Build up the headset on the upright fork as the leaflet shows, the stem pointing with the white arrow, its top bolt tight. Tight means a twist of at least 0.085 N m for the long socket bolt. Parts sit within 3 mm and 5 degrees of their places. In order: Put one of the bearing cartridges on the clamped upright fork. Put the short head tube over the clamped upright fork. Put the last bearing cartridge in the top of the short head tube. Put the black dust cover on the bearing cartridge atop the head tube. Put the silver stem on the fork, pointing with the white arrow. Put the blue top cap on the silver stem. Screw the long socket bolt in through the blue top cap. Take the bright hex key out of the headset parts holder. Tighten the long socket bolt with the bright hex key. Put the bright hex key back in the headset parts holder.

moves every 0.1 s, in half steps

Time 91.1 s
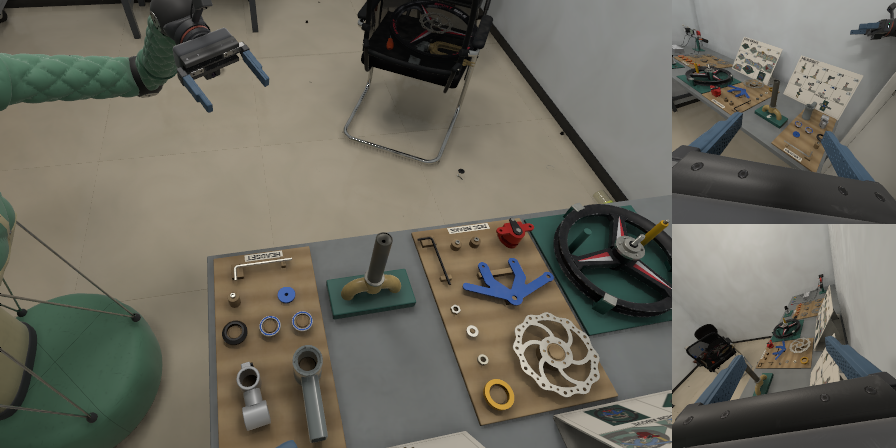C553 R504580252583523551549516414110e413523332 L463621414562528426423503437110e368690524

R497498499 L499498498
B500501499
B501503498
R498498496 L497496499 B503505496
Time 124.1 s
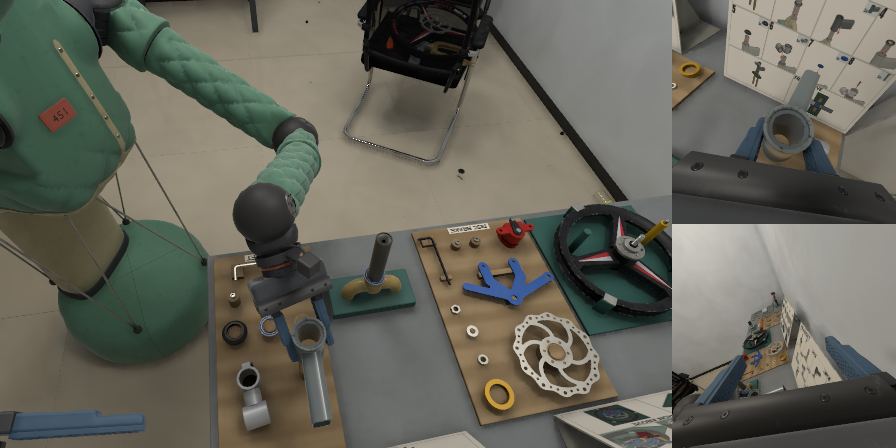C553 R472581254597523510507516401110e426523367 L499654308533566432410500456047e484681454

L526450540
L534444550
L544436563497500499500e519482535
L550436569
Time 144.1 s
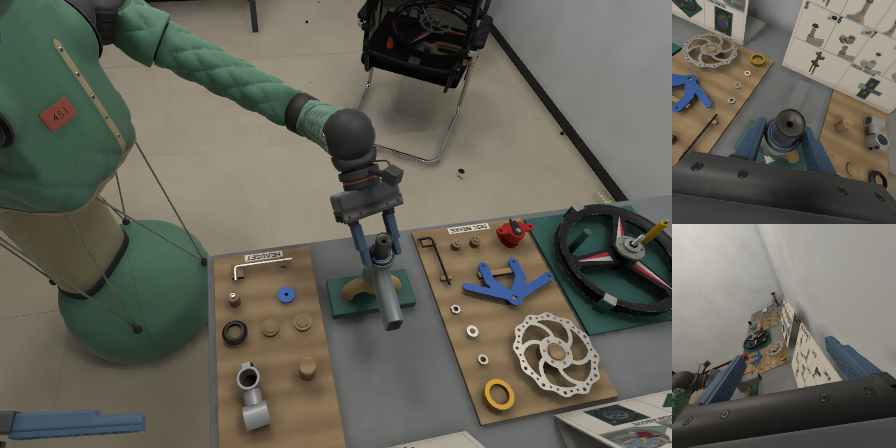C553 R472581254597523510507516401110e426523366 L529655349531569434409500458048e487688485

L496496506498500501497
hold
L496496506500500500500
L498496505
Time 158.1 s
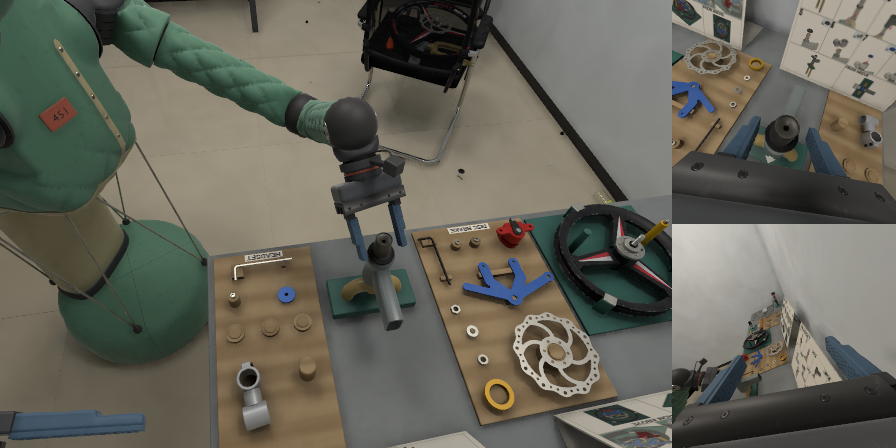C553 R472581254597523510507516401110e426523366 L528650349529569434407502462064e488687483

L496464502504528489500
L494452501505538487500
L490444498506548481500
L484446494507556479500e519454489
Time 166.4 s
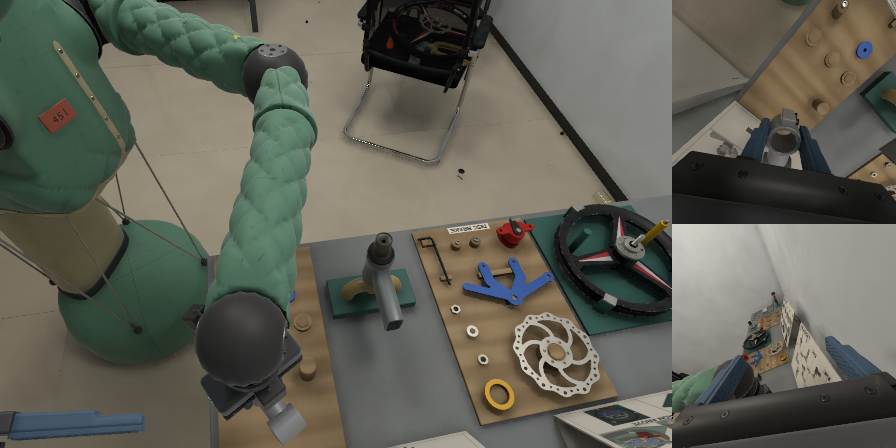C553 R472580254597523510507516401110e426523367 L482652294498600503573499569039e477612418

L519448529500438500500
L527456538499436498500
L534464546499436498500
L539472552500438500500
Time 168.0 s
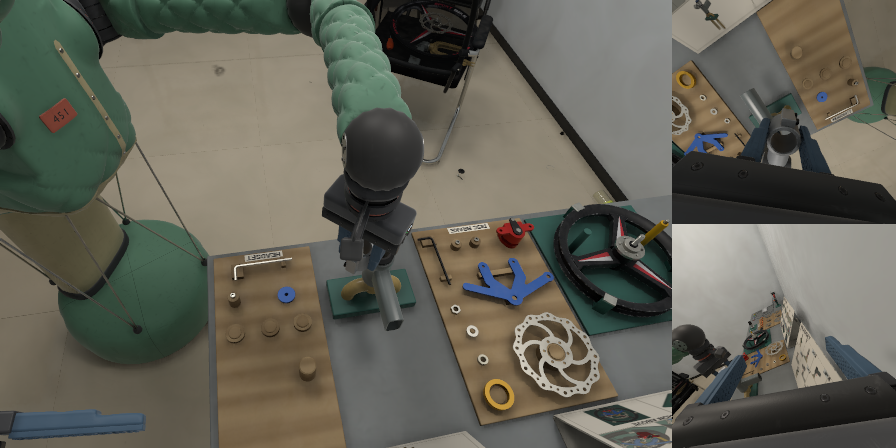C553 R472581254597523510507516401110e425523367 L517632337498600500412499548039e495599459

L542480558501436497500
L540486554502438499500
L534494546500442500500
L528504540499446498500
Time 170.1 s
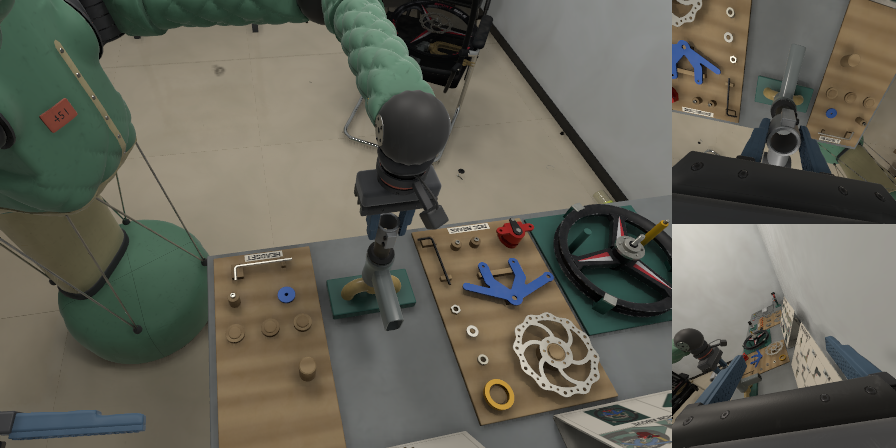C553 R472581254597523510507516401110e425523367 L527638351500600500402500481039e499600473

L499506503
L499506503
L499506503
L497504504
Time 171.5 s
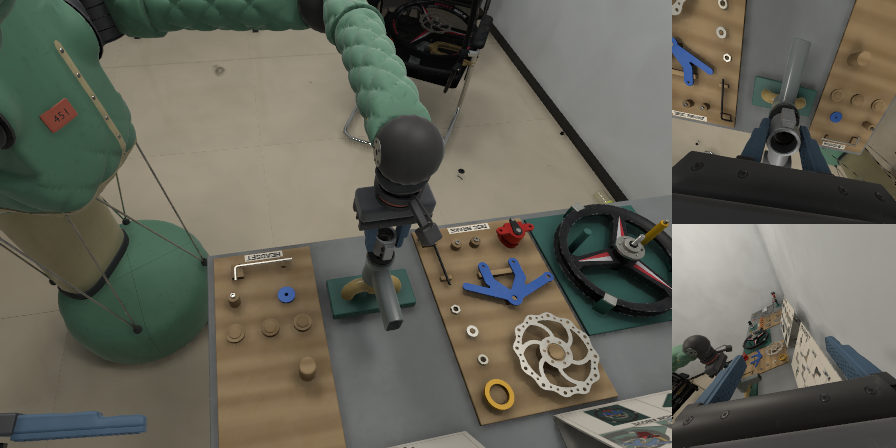C553 R472581254597523510507516402110e426523366 L528647351500600500402500481039e499604473

L498508501
L498508501
hold
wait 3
L498506501
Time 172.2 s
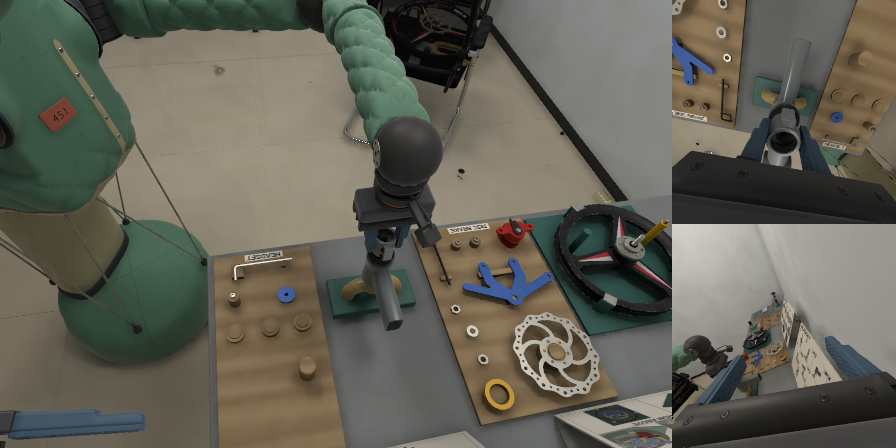C553 R472581254597523510507516401110e426523366 L528647351500600500402500481039e499604473

L498502501
L498500501
L498498501497500499519
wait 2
L497494504
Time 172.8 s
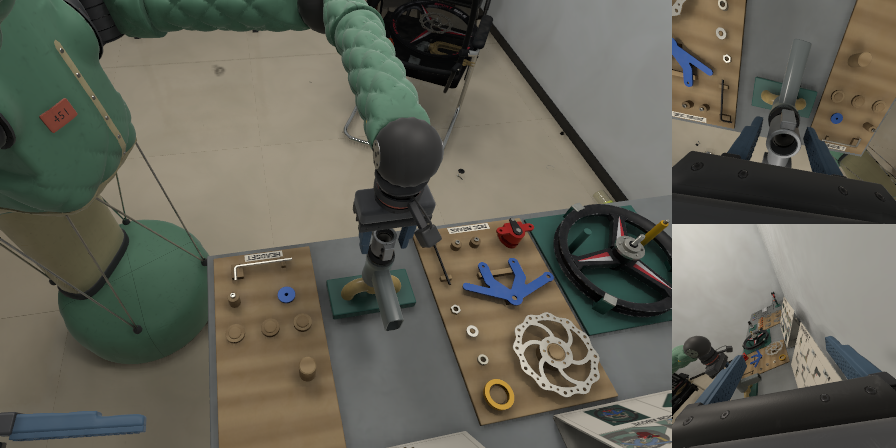C553 R472581254597523510506516401110e426523367 L528647350500600500402500481058e500605474

hold
hold
hold
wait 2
L497494504
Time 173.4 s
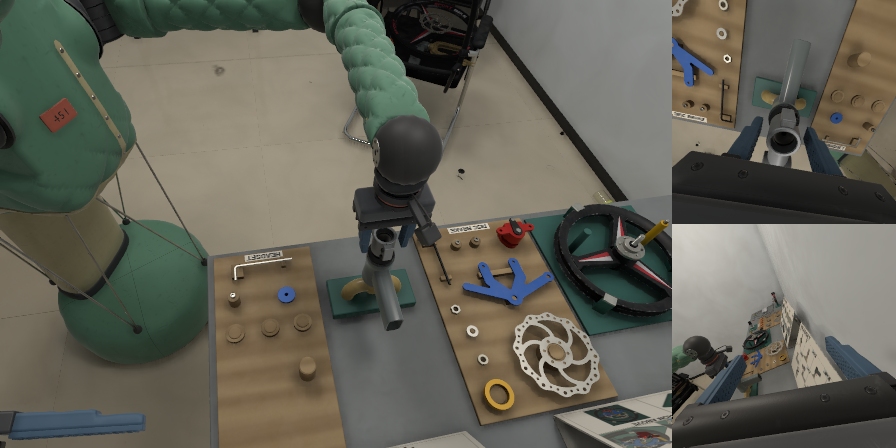C553 R472581254597523510507516401110e425523367 L528647351500600499402500481058e500604474

hold
L499494503
L499496503500500500460
L497496504500500500460
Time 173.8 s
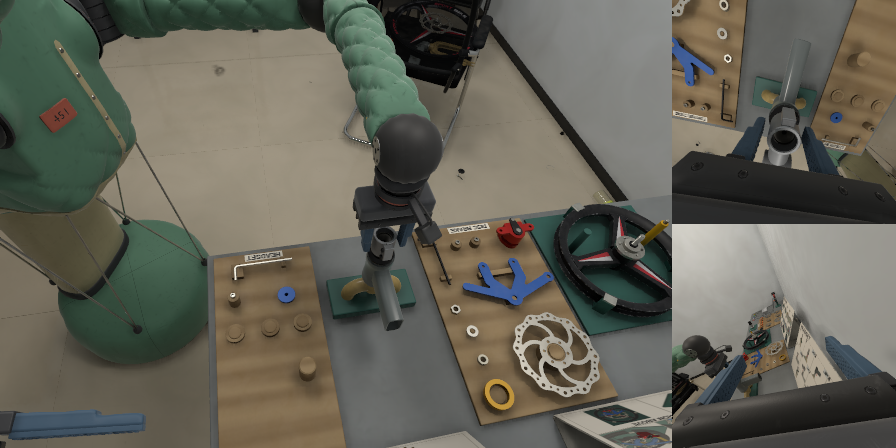C553 R472581254597523510507516401110e425523367 L528646351500600500402500481041e500604474

L496496502500500500460
L498496501500500500490
L498496501500500500490
L499496503500500500490
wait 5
L498492501
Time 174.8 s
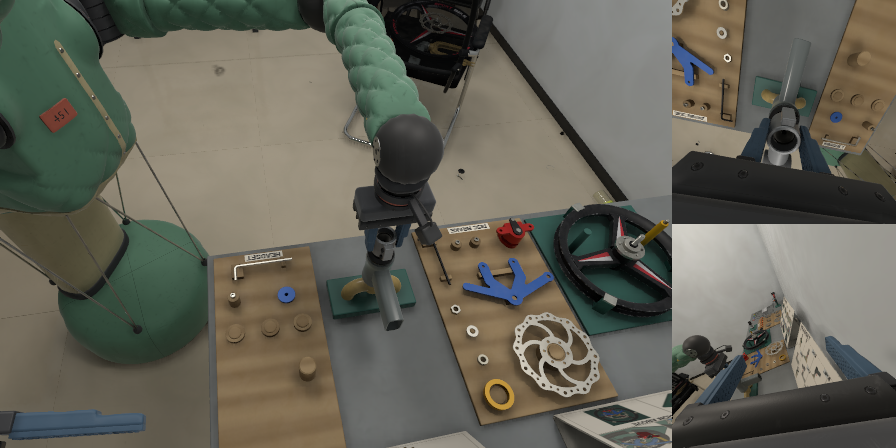C553 R472581254597523510507516401110e425523367 L528646351500600500402500481039e499604474

L496488502
L497486504
L497490504502500499500
L499494503503500501500
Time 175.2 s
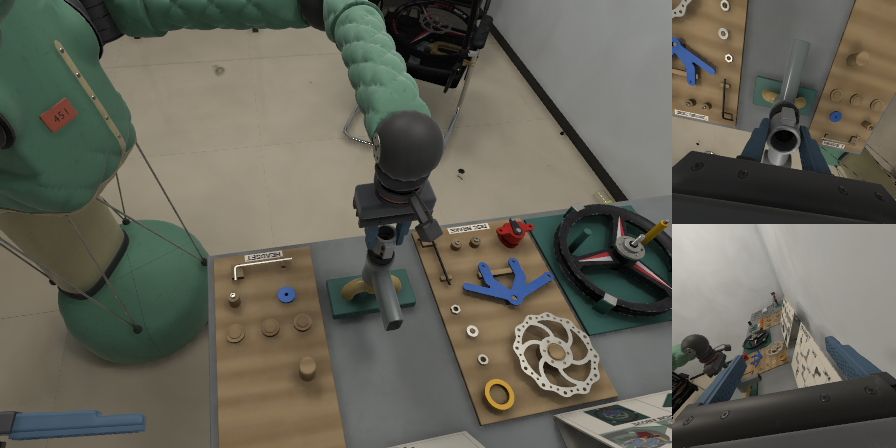C553 R472581254597523510507516401110e425523367 L528645351500600500402500481039e499603474

L498502501503500501500
L497508504
L497510504
L499508503
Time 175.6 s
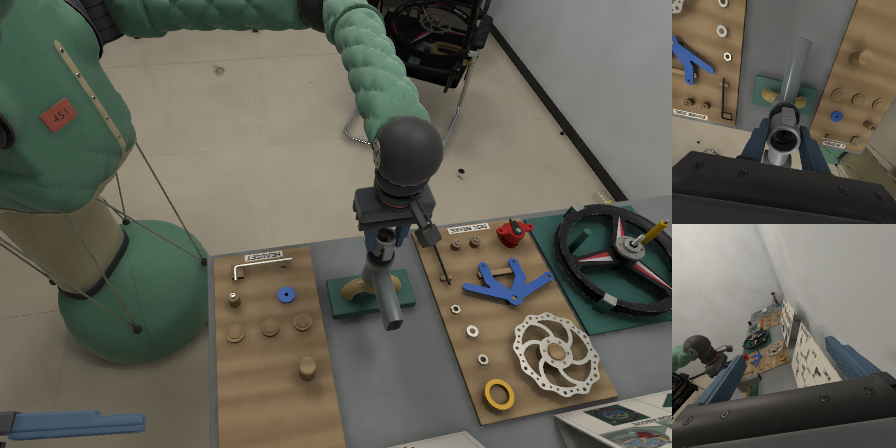C553 R472581254597523510507516401110e425523367 L528647351500600501402500481039e499604473

L497506504
L497502504
hold
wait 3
L497498504500500500519
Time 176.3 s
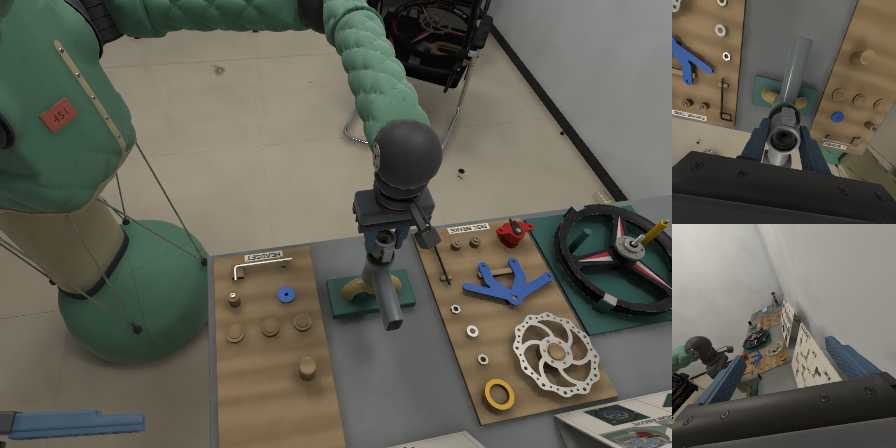C553 R472581254597523510507516401110e426523367 L528648351500600502402500481039e499604473

hold
L499496503
hold
hold
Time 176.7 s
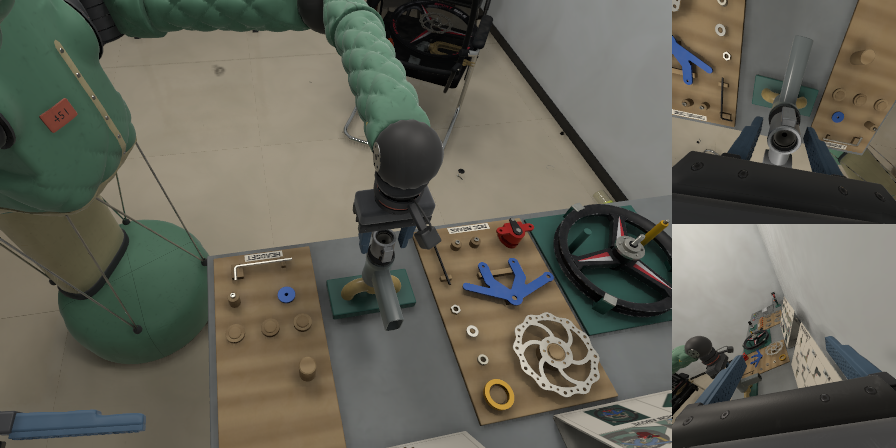C553 R472581254597523510507516401110e425523367 L528648351500600502402500481058e499604473

hold
L496490502
L498480501497498499500
L498464501492496497500
L498452501488494495500
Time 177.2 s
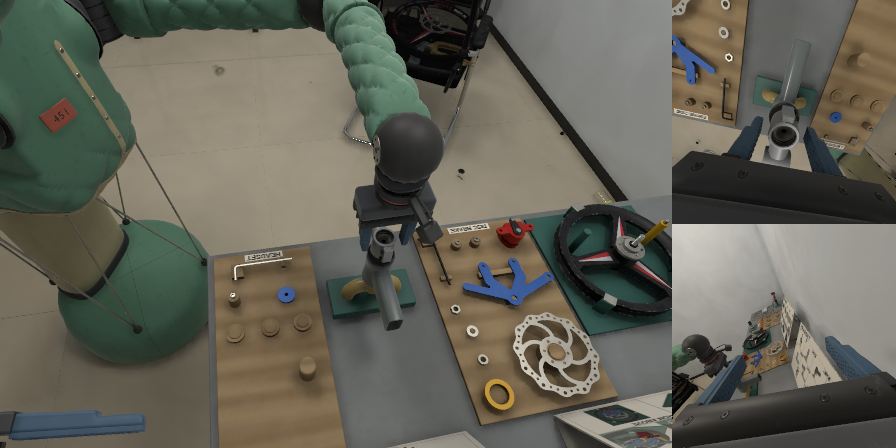C553 R472581254597523510507516401110e425523367 L528644351501600499402500480058e499603474

L491446500486492494500
L482448500481492494500
L467458501478490491500
L456476501478488491500
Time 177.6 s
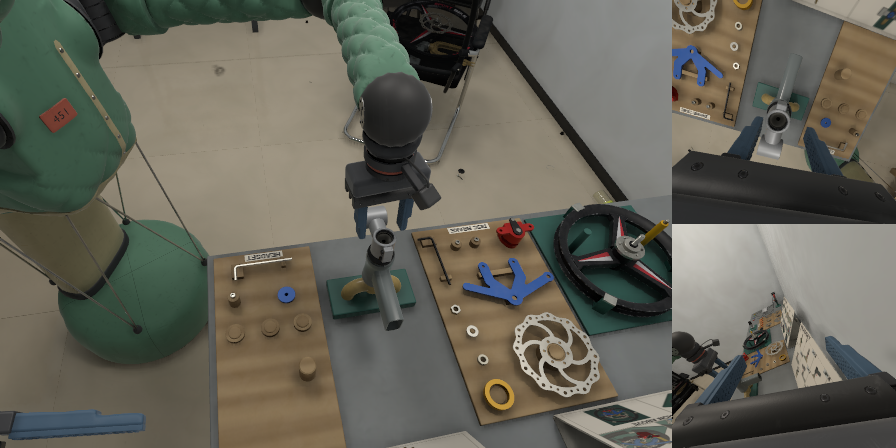C553 R472581254597523510507516401110e425523367 L524635350507599487404503473058e500600481

L438500501478490491500
L428522502476490492500
L417538503476488492500
L415544504476488492500
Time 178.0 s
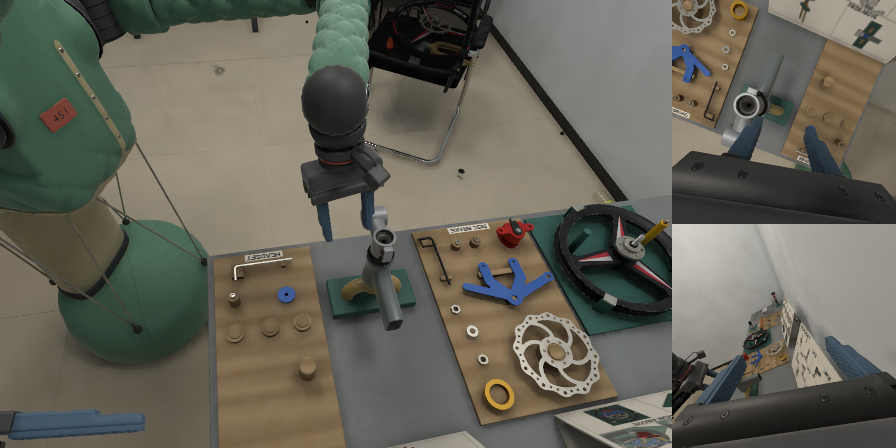C553 R472581254597523510507516401110e426523366 L510638350515595471406504465058e501604491

L411548506476490492500
L411548506476490492496
L422552505478488491500
L433558504478488491500
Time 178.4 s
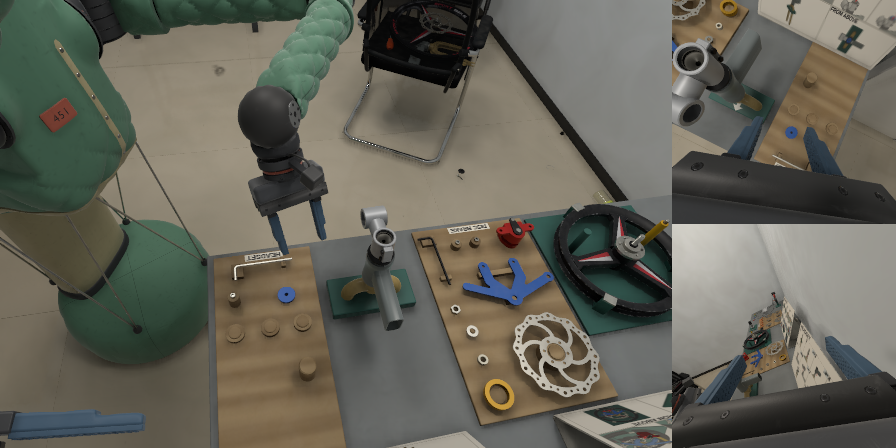C553 R472581254597523511507516402110e426523366 L492649351524587457410504457055e502611497

L447568501476490492500
L463574502476490492500
L478582500478490491500
L490584498480490492500e499582507
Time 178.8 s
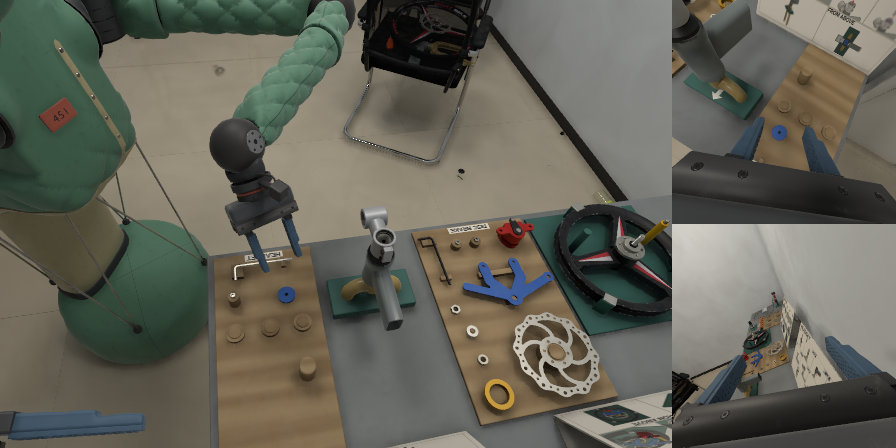C553 R472581254597523510507516401110e426523366 L484665351534577446414502449054e503626500

L497576495483492493500
L502568495487494495500
L505552496492496497500
L505536496495498498500
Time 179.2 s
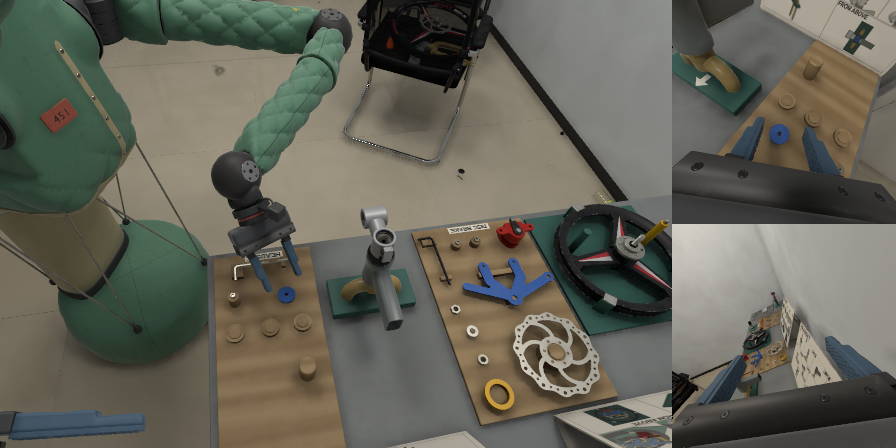C553 R472581254597523510507516401110e425523366 L485679349539571441416500445054e502639501

L502522495
L501510497499500498500
hold
L499498503
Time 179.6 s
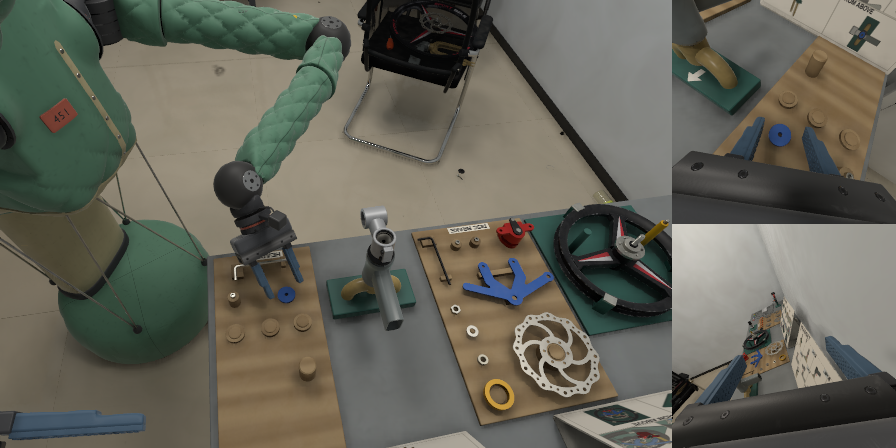C553 R472581254597523510507516401110e425523366 L485684348540569440417500445054e502643500

Le499496498
hold
hold
hold
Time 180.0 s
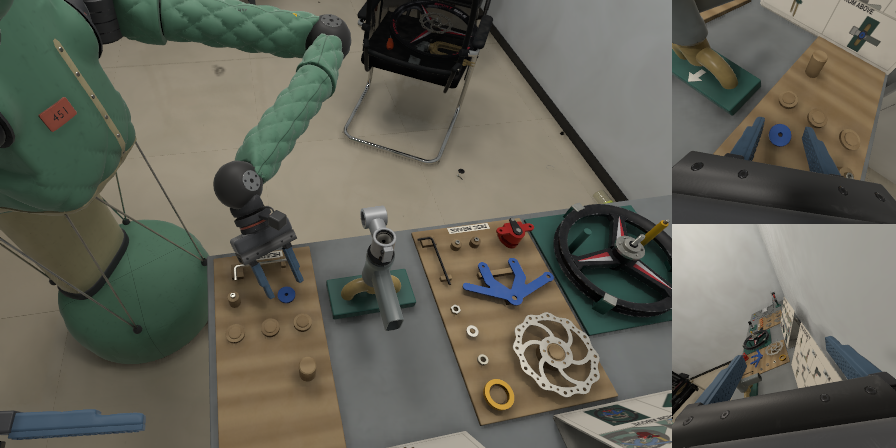C553 R472581254597523510507516401110e426523366 L485684348540569440417500445054e502642500

hold
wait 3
L498500501
L498504501
L500510500
